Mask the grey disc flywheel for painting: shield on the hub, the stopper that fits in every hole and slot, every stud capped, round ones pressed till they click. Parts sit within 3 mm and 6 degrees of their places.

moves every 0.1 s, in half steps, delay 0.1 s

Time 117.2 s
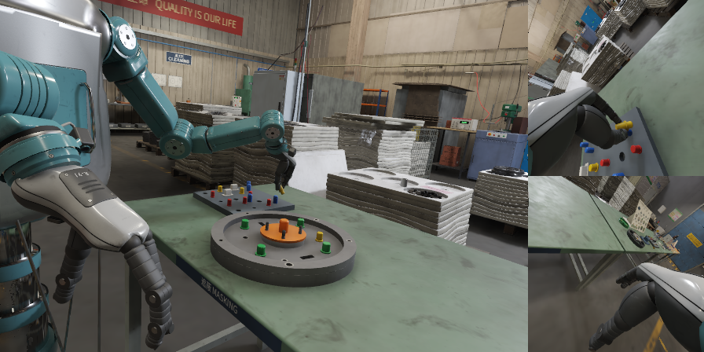C512 R468551321500600500594500467096t515488623i521606624m504606625e385543328 L519564513485598511441500419003t515466624i516439625m507456567e440532496

L489500518520506525500
L489500518520504525500
L486502516520504525500
L486502516520506523500
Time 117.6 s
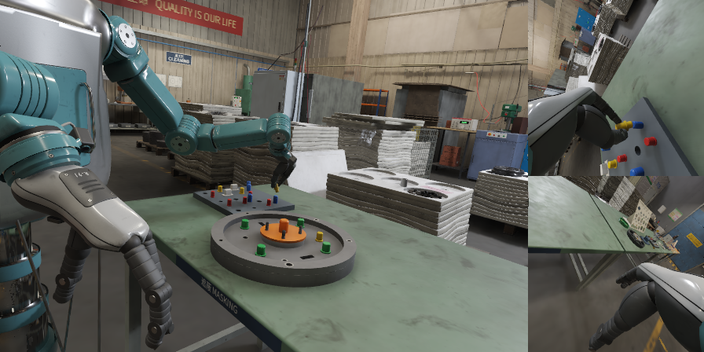C512 R468551321500600500594500467096t515488623i521606624m504606625e385543328 L516564517468591525438500421003t515466624i516439625m507456567e444529497

L487504518520506523500
L489504518520506523500
L489504518520504525500
L486506516522504525500
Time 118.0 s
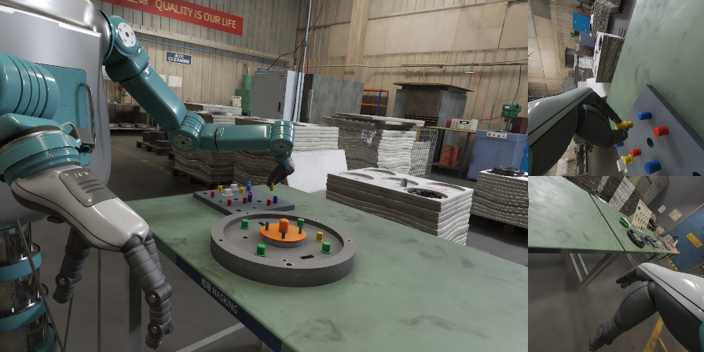C512 R468551321500600500594500467096t515488623i521606624m504606625e385543328 L513564521454580539435500424003t515466624i516439625m507456567e447527497

L486510516522504523500
L486514516520506523500
L492522513515504518500
L495534507
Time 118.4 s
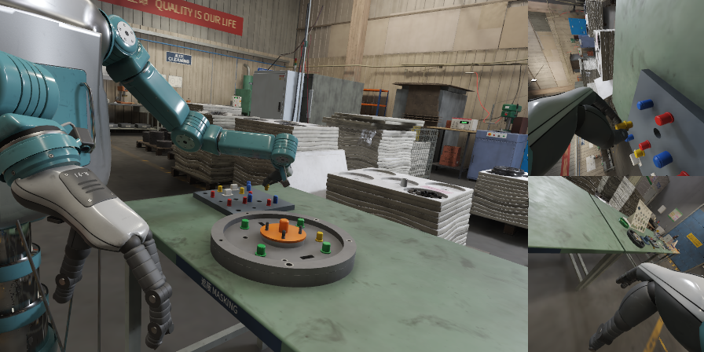C512 R468551321500600500594500467096t515488623i521606624m504606625e385543328 L510566525443565551433500426003t515466624i516439625m507456567e449526496

L496532503502502502500
L498516500
hold
hold
